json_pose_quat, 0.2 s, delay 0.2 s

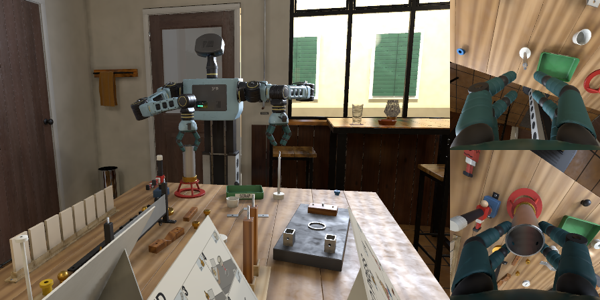R 434 -13 225, 0 1 -100, -49 87 1, 39, tips 19 -27 130, 19 28 131, -19 27 130, -19 -26 130. L 397 402 259, 0 0 -100, 39 -92 0, 26, tips 19 21 131, 19 -21 131, -19 -21 131, -19 21 131. Base. Camera 1966 551 514, -95 -24 -18, -24 97 -1
{"right": {"position": [0.434, -0.013, 0.225], "rotation": [0.001, -0.253, 0.967, 0.004], "gripper": 0.039, "thumb": [0.019, -0.027, 0.130], "index": [0.019, 0.028, 0.131], "middle": [-0.019, 0.027, 0.130], "ring": [-0.019, -0.026, 0.130]}, "left": {"position": [0.397, 0.402, 0.259], "rotation": [0.001, -0.980, -0.198, -0.001], "gripper": 0.026, "thumb": [0.019, 0.021, 0.131], "index": [0.019, -0.021, 0.131], "middle": [-0.019, -0.021, 0.131], "ring": [-0.019, 0.021, 0.131]}, "base": [0.000, 0.000, 0.000]}

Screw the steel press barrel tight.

{"right": {"position": [0.434, -0.014, 0.223], "rotation": [-0.001, -0.036, 0.999, 0.001], "gripper": 0.024, "thumb": [0.019, -0.002, 0.120], "index": [0.019, -0.009, 0.113], "middle": [-0.019, -0.010, 0.114], "ring": [-0.019, 0.010, 0.113]}, "left": {"thumb": [0.019, 0.021, 0.132]}}
